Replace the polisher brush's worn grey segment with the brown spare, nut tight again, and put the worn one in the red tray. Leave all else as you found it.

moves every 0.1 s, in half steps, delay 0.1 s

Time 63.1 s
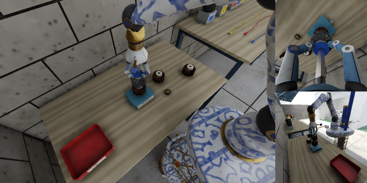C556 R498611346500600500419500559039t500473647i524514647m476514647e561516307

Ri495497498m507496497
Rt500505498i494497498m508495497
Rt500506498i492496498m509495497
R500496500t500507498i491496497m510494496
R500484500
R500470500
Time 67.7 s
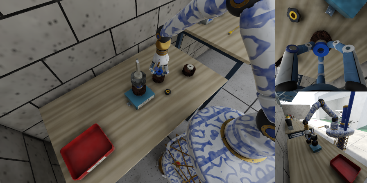C556 R529645379500600500437500578039t500473646i524513645m476513646e564529329

Rt500498500i501501500m498501500
Rt500498500i502501500m498501500
Rt500494500i505503500m495503500
Rt500493500i506503500m495503500
Rt500494501i505503501m495503500
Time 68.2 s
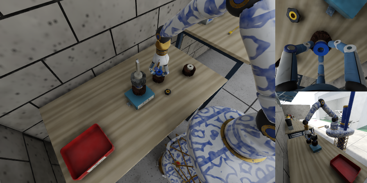C556 R529645379500600500437500578048t500468646i528516646m472516646e564529329

Ri503502501
hold
hold
R500486500
R500470500t500497500i503502500m498502500
R500446497501494501500t500492500i508505500m493504500
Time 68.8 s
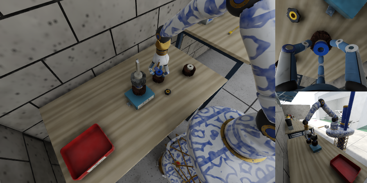C556 R529644379500600500437500578057t500463647i531518647m468518646e565529329

R497426494504486504500t500487500i512507500m489507500
R491408489507470507500t500483500i515509500m485509500
R487398485510454513500
R484392482512446517500
R484388479510444518500
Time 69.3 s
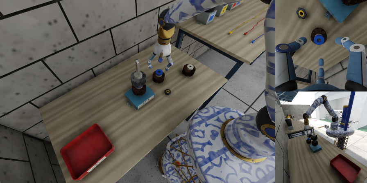C556 R527624377494600505423492563091t500446647i546527647m454527647e572518319

R480394475507444518500
R473396471506442520500
R466402464505442521500
R458410457502442524500
R448418447499442524500
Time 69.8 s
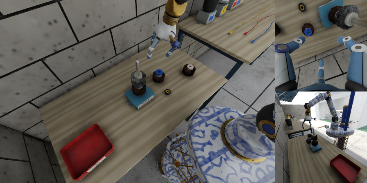C556 R519594368472596504405471510097t500444647i549528647m451528646e586507305

R441428440496444521500
R436438437495446520500
R437448439492448520500
R450462448492456517500
R463482464493466513500
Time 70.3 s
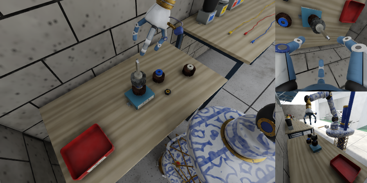C556 R503577352458589483417455466097t500444647i549528647m451528646e586507306

R477516478496480507500
R489548489
R496570496
R500578497
R501582499
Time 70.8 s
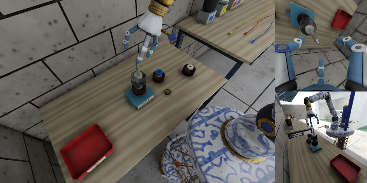C556 R499584347457587476424450458097t500444647i549528647m451528646e585509310

R501584501
R501582501
R501582499
R501582499
R500576500
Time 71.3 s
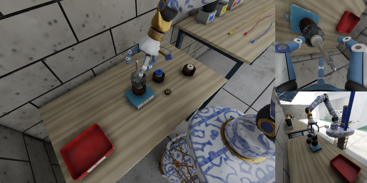C556 R499606347457587475424450458097t500444647i549528647m451528646e583514318

R500560500
R501540499t500503500i498498500m503498500
R501520499t500509500i493496500m508495500
Rt500512500i490494500m511494500
Rt500510500i490494500m511494500
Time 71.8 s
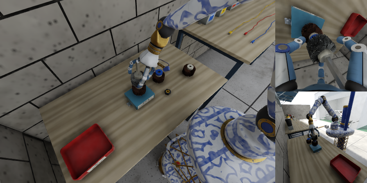C556 R499620347457587476424450458091t500447647i547527647m454527646e581519324

Rt500506500i490494500m510494500
Rt500502500i497499500m503498500
Rt500509498i490495498m510494498
Rt500515497i483491496m518489496
Rt500517497i480489495m521488495
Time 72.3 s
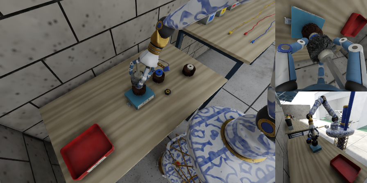C556 R499620347457587476424450458077t500453647i540523647m459523647e581519324

Rt500516497m521488495
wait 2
R500486500
R500468500
R500452500
R500440500
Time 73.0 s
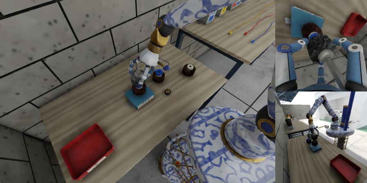C556 R499617347457587476424451458076t500454646i539522646m460523647e581517323

R501436501
R501436501
R500438500
R500436500
R500436500
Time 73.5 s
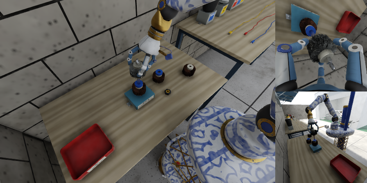C556 R499601347457587476424451458076t500454646i539522646m460523647e583512315

R499438501
R501438501
R500436500
R500436500
R499438499
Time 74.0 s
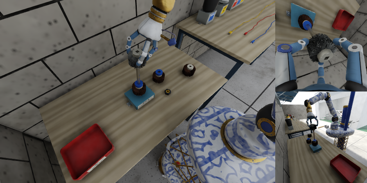C556 R499583347457587476424451458075t500454646i539521646m460522647e585509309

R496442496
R487448487499498501500
R471472466500496500500
R453494445500494500500i480492495
R435512426501492499500
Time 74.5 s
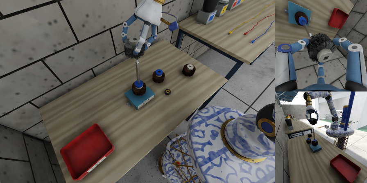C556 R496572344457587476424451457074t500455646i539521646m460522647e584508306

R430520417501492499500
R428530416501494499500
R428538416500494500500
R432546420500492500500
R435554423501492499500
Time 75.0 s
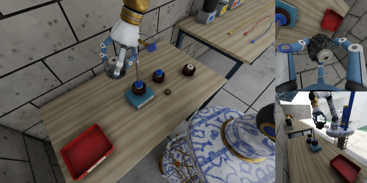C556 R478578323460588474427452452074t500455646i539521646m460522647e576509305

R437562424501492499500
R437566424501490499500
R440568427503490500500
R441570431503492500500
R443572433501492499500i480492495m522490494
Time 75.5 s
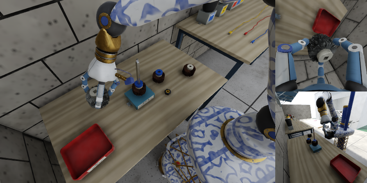C556 R462594303464589471430454445074t500455646i539521646m460522647e561516307

R443574433501492499500
R443574433501492501500
R443574433501492501500
R443574433503492500500
R441574434503494500500
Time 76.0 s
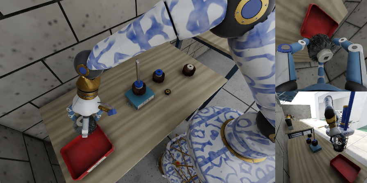C556 R447614284467589470434455440074t500455646i539521646m460522646e543528305

R443570436501494499500
R450564443500494500500
R463548458501494501500i479493496
R477530475
R489514489
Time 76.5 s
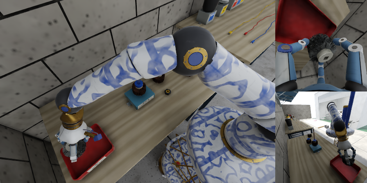C556 R433631268471590469438457435074t500455646i539522646m460522646e526545297

hold
hold
hold
hold
R501510501
R501524501
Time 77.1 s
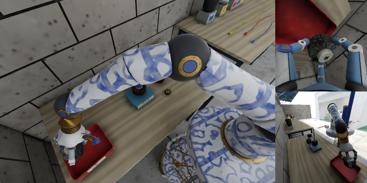C556 R432633267470590469438457435074t500456646i539522646m460523646e525546296

R500544500
R500558500i479493495m522491495
R501562499
R503556500
R501544501
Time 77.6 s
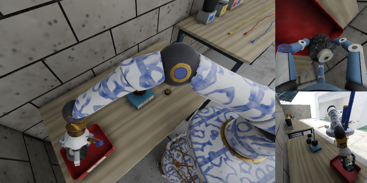C556 R432645267470590469438457435074t500456646i539522646m460523646e522552297

R501532501
R500524500
R500518500t500509499i484494497m516493497
R500510500t500503499i494498499m506497499
Rt500499500i501500500m499500500
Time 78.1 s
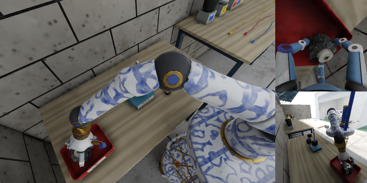C556 R432653267470590469438457435074t500456646i539523646m460523646e520557298

Rt500498500i501500500m499500500
Rt500498500i501500500m499500500
Rt500497500i502501500m499500500
Rt500494500i505503500m496502500
Rt500493500i507504500m494504500
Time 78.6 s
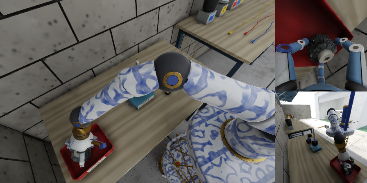C556 R432654267470590469438457435079t500453646i541524646m458525646e520557298

Ri505503500m496503500
Rm498501500
hold
hold
R500484500
R500466500
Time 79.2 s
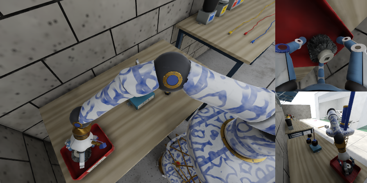C556 R432654267470590469438457435092t500446646i547527646m453527646e520557298

R500440500
R500422500
R503408503
R510408507t500497500i502501500m498501500
R529412525500504500500
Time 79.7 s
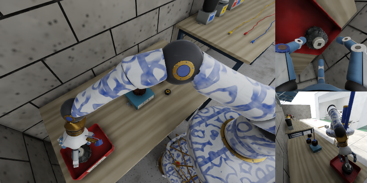C556 R432638267470590469438457435092t500446646i547527646m453527646e524548297

R550422543500510500500
R564428554499512499500
R571428558499514499500e575422515
R573430560499514499500
R574430558500512500500
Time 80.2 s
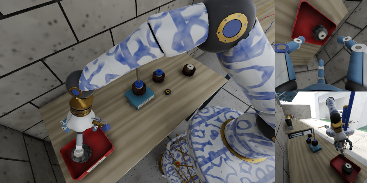C556 R445617278467590472432456441096t500444646i548528646m451528646e540529301

R573430560499512499500
R572430561500512497500
R573432560500514497500
R574436561499514499500
R577440564499514499500
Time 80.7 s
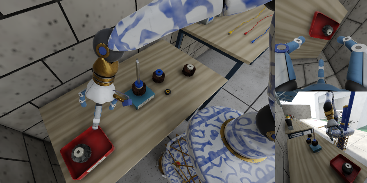C556 R464599294464590476426456449096t500444646i549528646m451528646e562513301

R579446565500514500500
R581452568500514500500
R583458570499514499500
R586464572499514499500
R586472572500512500500
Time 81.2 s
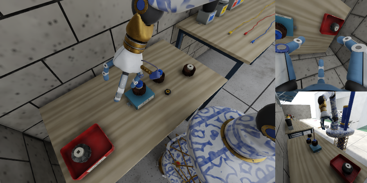C556 R487584313460590481419456461096t500444646i549528646m451528646e583503291

R590478574500512500500
R590484577499514499500
R590492577499514499500
R589500575500514500500
R591508575501514499500
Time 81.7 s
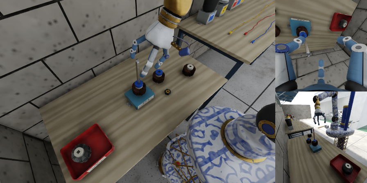C556 R508580331458589485416455470096t500444646i549528646m451528646e589502285

R590514574500514497500
R587520571499512499500
R587528571500514500500
R586536570501514499500
R583542570501514499500
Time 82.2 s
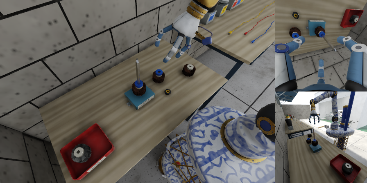C556 R531584350456589490413455481096t500444646i549528646m451528646e592502288

R579550565500514500500
R577556564500516500500
R574562561501514499500
R571568558501514499500
R570574557501514499500
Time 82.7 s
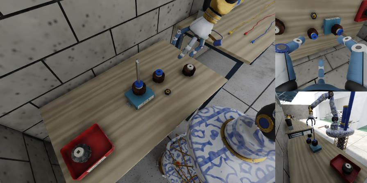C556 R552598368455589496411454492096t500444646i549528646m451528646e596505300

R569574556501514499500
R567574554501514499500
R567574554501514499500
R566572553501514499500
R560566547500512500500
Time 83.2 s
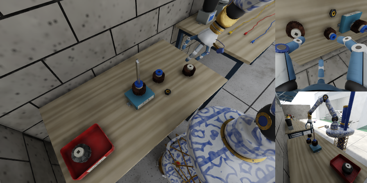C556 R570617383455589501411455503096t500444646i549528646m451528646e602513318

R544548535500510500500
R526528522501506499500
R510512510
hold
hold
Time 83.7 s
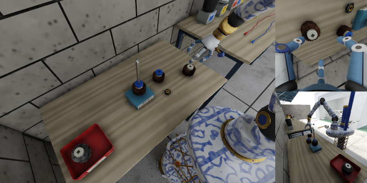C556 R580629391455589504411455509096t500444646i549528646m451528646e607520327

hold
R500500500
R500502500
R503510500
R504522499
R507542498
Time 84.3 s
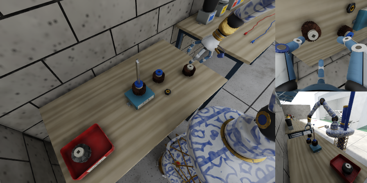C556 R580631391455589505411455509096t500444646i549528646m451528646e607521328

R507560498
R504570499
R501570499
R500562500
R500550500
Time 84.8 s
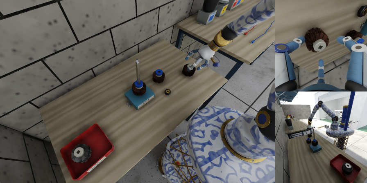C556 R581647391455589504411455509096t500444646i549528646m451528646e610528335

R500536500
R501526499
hold
R500504500
hold
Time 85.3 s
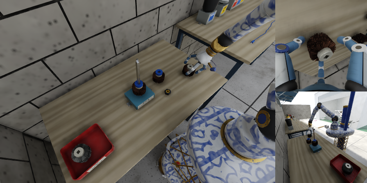C556 R581654391455589505411455509096t500444646i549528646m451528646e612533339

Rt500507500i495497500m505497500
Rt500512500i490494500m510494500
Rt500512500i489494500m511494500
Rt500512500i490494500m511494500
Rt500499500i497498500m501500500
Rt500504499i493496499m507496499
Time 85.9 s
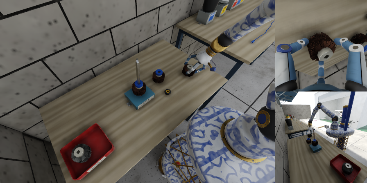C556 R581654391455589505411455509078t500454646i541524647m459524647e612533339

Rt500509498i486492497m514491497
Rt500514498i482490496m519489496
hold
hold
hold
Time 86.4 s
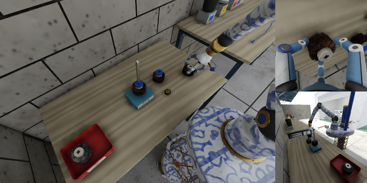C556 R581654391455589505411455509075t500455646i540523646m460523646e612533339

R500486500
R499470499
R493452496
R487440493
R470432485500490500500
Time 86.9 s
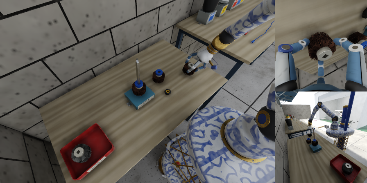C556 R581648391455589505411455509074t500456646i540522646m460522646e611530337

R452428475500480500500
R436424468500476500500i482491497m518493497
R430418466500476500500
R429416464499474501500
R429416464499474501500
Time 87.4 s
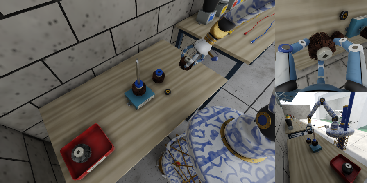C556 R568629384456590499411455495074t500456646i540522646m461522646e603518326

R430418466500476500500
R430418466500476500500
R430418466497474500500
R427416466497474500500
R426418464500472500500
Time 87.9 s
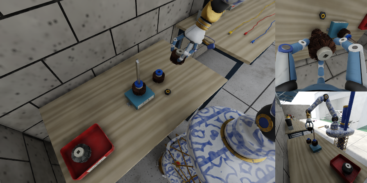C556 R550607374458590488414456475074t500456646i540522647m461522646e596510314

R425420463500472500500
R423422461500472500500
R423426461499474501500i481492496m518494496
R422430460499476501500
R417432459499478501500
